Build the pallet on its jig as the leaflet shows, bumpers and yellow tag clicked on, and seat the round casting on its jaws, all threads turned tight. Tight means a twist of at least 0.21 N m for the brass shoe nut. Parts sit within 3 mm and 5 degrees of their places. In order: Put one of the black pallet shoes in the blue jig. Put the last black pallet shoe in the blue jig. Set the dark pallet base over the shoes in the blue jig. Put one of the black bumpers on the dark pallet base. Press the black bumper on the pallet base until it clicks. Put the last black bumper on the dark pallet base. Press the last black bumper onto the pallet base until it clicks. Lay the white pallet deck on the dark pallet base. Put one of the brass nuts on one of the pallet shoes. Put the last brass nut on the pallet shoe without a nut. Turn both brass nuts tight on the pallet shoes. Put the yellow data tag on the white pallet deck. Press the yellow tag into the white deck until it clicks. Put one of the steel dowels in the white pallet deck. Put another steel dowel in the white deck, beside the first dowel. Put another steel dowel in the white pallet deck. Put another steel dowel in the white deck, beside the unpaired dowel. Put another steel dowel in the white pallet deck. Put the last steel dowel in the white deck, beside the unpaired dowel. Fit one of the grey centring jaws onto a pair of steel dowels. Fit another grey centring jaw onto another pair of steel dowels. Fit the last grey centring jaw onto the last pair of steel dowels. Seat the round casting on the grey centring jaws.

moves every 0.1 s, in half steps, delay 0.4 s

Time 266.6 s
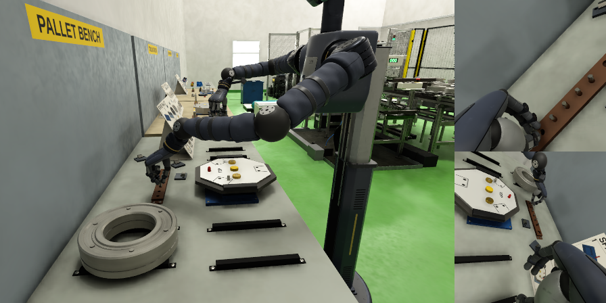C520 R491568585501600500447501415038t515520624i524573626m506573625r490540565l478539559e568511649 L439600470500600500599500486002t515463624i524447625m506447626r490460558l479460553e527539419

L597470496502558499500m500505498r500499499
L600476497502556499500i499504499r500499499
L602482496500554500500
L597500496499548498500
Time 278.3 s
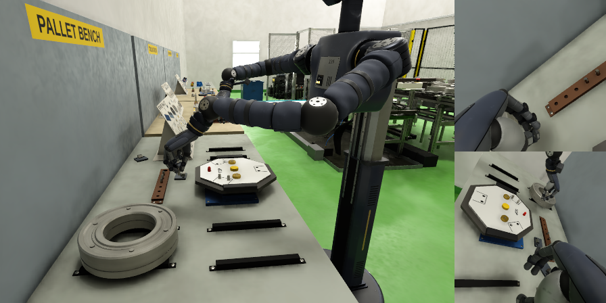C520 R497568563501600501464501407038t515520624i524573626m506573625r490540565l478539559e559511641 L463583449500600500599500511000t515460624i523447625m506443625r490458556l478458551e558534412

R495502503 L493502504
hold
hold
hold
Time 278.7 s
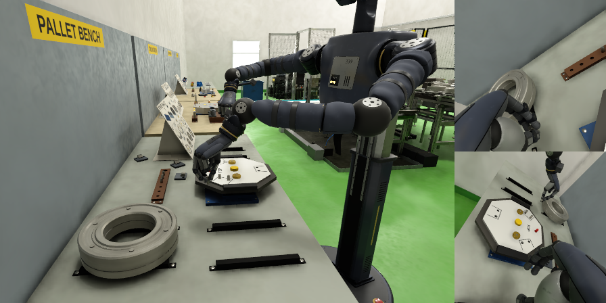C520 R504567551500600501476501403038t515520624i524573626m506573625r490540565l478539559e556511636 L484583434499600500597501523000t515460624i523447625m505443625r490458556l478458551e583534409

hold
Lt499491496i500503499
hold
Lt499492498m500505498
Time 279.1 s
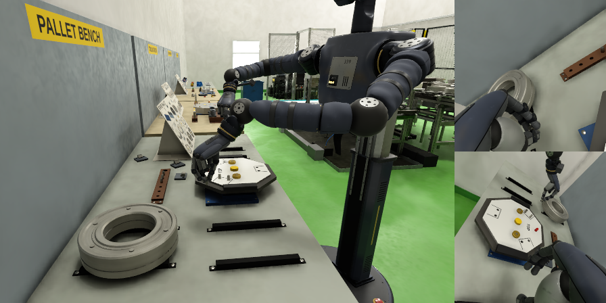C520 R503568552501600500476501403038t515520624i524573626m506573625r490540565l478539559e556511636 L482583434500600500597500523000t515460624i523447625m505443625r490457556l478458551e582534409

Lt499494498i499501500m500504498
L505498502r500500501l500500501
L512498510
L521498523500502500500l501501501
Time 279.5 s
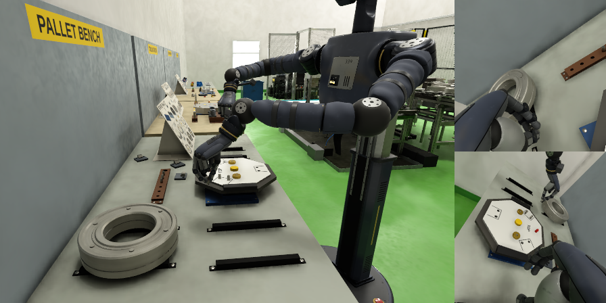C520 R503568551500600501476501403038t515520624i524573626m506573625r490540565l478539559e556511636 L483583434500600500597500523000t515459624i524448625m506443625r490457556l478458551e582534409

L535496540498506501500
L549494555497508504500
L563494569497512504500
L569494576499514503500t499492498i500502499m500505498
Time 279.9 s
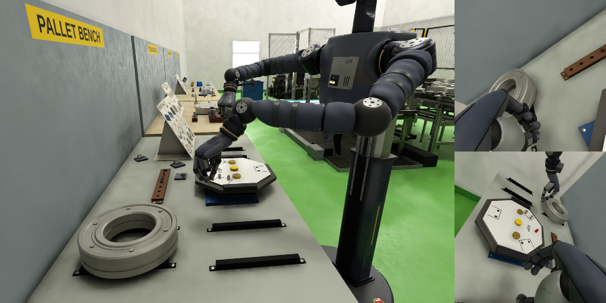C520 R503568551500600501476501403038t515520624i524573626m506573625r490540565l478539559e555511636 L484583434500600500597500523000t515460624i524447625m505443625r490457557l478458552e583534409

L571494580497516504500t500491497i500503499m500506497e516510492
L572496582496516502500r499500499l500499499
L572498582496516502500
L574502581496516502500
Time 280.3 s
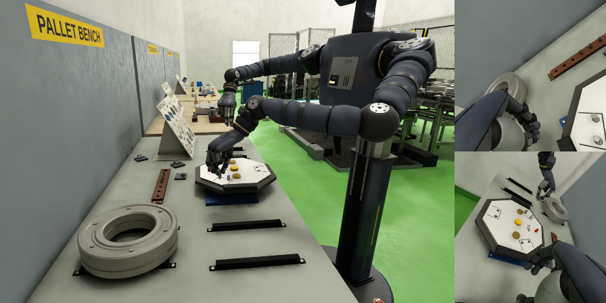C520 R503568551501600501476501403038t515520624i524573626m506573625r490540565l478539559e555511636 L494582446497600498599503517000t515460624i523447625m505443625r490457557l479459552e587537406

L574506581496516502500t499491497i499502499
L569512576497516504500e497520520
L561522569496512502500t499494498i499501500m500505498
L549532555498508501500t499493498
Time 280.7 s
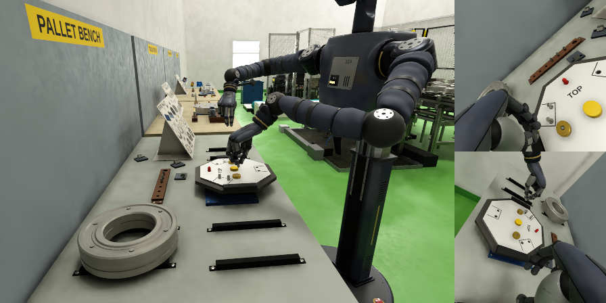C520 R503568551501600501476501403038t515520624i524573626m506573625r490540565l478539559e555511636 L510581464494600496600506505000t515459624i524448625m505443625r490457556l478458551e590540406

L531538533498506501500t499494498
L514534513r500500501l500501501
L504522503
L501510502
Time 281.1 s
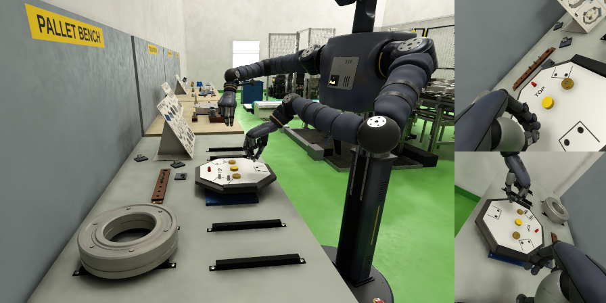C520 R503568551501600501476501403038t515520624i524573626m506573625r490540565l478539559e555511636 L525584481491599494599509494000t515459624i524448625m505443625r489457556l478458551e590546410

hold
hold
hold
L499500498
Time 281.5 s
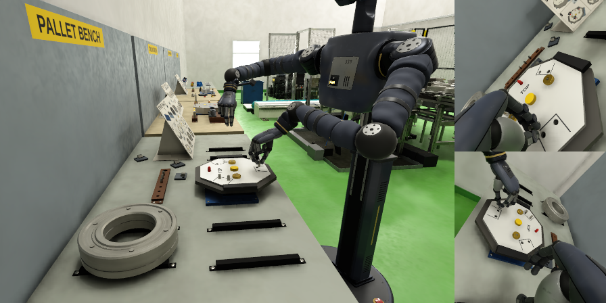C520 R503568551500600501476501403038t515520624i524573626m506573625r490540565l478539559e555511636 L529591486490599493599509491000t515460624i524448626m505443625r490457557l478459552e592550413

hold
L499502498
L499504498
L499508498
L499512498502500499500
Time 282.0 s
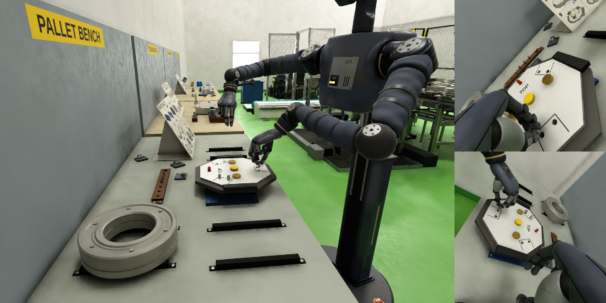C520 R503568551500600501476501403038t515520624i524573626m506573625r490540565l478539559e555511636 L529591486491599494599509491000t515460624i524448626m505443625r490457557l478459552e592550413

L502516499
L502516499
L500514500
L500510500
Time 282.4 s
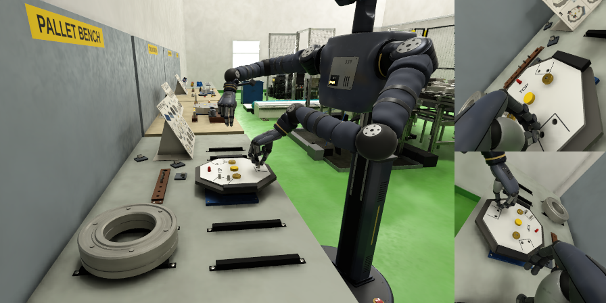C520 R503568551501600501476501403038t515520624i524573626m506573625r490540565l478539559e555511636 L529592486491599493599509491000t515460624i524448626m505443625r490457557l478459552e592551413

hold
hold
L500500500
hold
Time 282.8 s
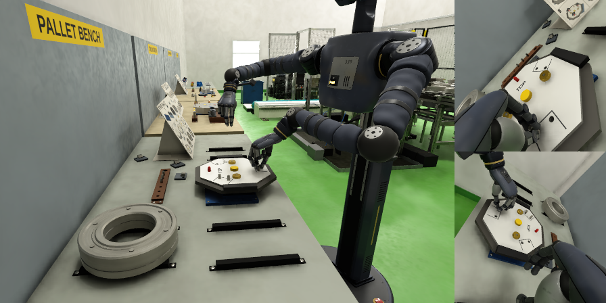C520 R503568551500600501476501403038t515520624i524573626m506573625r490540565l478539559e555511636 L529595485491599494599508491000t515460624i524448626m505443625r490457557l478459552e594552413

hold
Lt499495498m500504498
Lt500498499i500500499m500502499
Lt500501500i500499500m500499500
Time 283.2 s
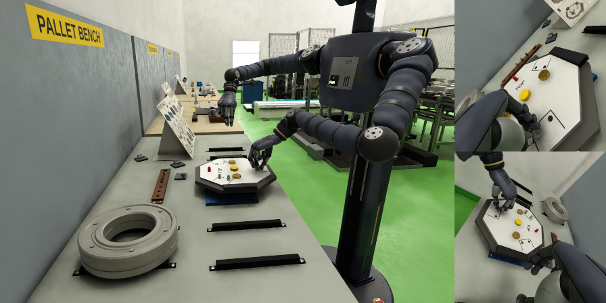C520 R503568551500600501476501403038t515520624i524573626m506573625r490540565l478539559e555511636 L529596485491599494599508491000t515460624i524448626m505443625r490457557l478459552e594552413

Lt500502500i500498500m500498500
Lt500503500i500496500m500497500
Lt500504500i500495500m500496500
Lt500510500i501487500m500490500r500500502l500500502
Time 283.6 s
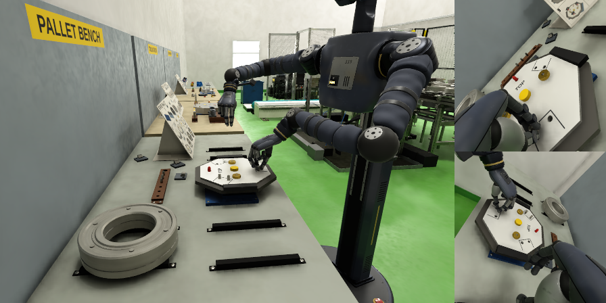C520 R503568551500600501476501403038t515520624i524573626m506573625r490540565l478539559e555511636 L529596486491599494599508491000t515460624i523448625m505443625r490457557l478459552e594552413

Li500487500m501490500r501503504
Li500492500m501495500l501503504
Li500498500m501502500r500501502l501502504
Li500501500r500500502l500500503
